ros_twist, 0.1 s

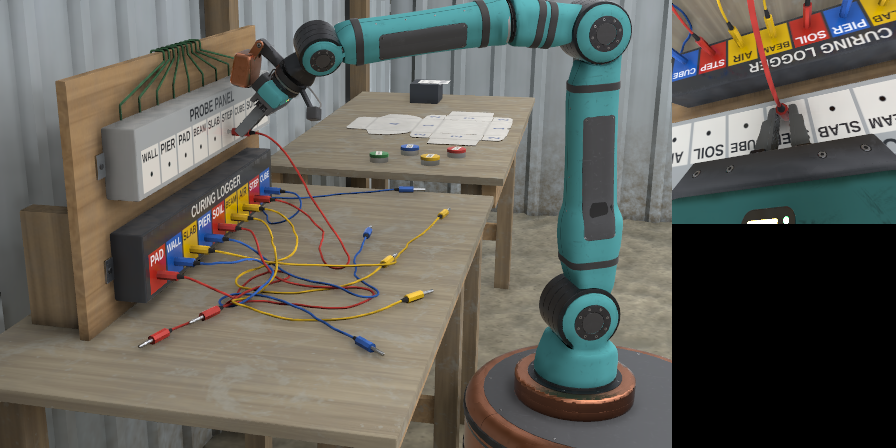R 763 47 255, 66 -19 -72, 28 96 0, 15. Camera 595 1914 637, -1 -95 -30, -100 1 -1

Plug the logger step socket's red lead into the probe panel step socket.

twist: {linear: {x: 0.025, y: -0.008, z: -0.006}, angular: {x: 0.00, y: 0.00, z: 0.00}}
gripper: {position: 0.007}
